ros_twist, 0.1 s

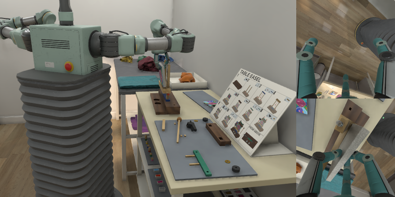R 453 -334 240, 1 -11 -99, -40 91 -11, 8, tips 0 -18 145, 5 7 142, -5 7 142. L 321 352 281, -1 0 -100, 0 -100 0, 142, tips 0 82 146, 72 -41 146, -72 -41 146. Base. Camera -999 -752 571, 89 30 -33, 33 -94 2

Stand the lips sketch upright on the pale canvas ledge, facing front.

right_twist: {linear: {x: 0.021, y: -0.016, z: -0.008}, angular: {x: 0.16, y: 0.04, z: 0.00}}
right_gripper: {position: 0.020}
right_thumb: {thumb_x: 0.000, thumb_y: 0.000, thumb_z: 0.000}
right_index: {index_x: 0.000, index_y: 0.000, index_z: 0.000}
right_middle: {middle_x: 0.000, middle_y: 0.000, middle_z: 0.000}
left_twist: {linear: {x: 0.000, y: -0.005, z: 0.001}, angular: {x: 0.00, y: 0.00, z: 0.00}}
left_gripper: {position: 0.142}
left_thumb: {thumb_x: 0.000, thumb_y: 0.000, thumb_z: 0.000}
left_index: {index_x: 0.000, index_y: 0.000, index_z: 0.000}
left_middle: {middle_x: 0.000, middle_y: 0.000, middle_z: 0.000}
cmd_vel: {linear: {x: 0.000, y: 0.000}, angular: {z: 0.00}}
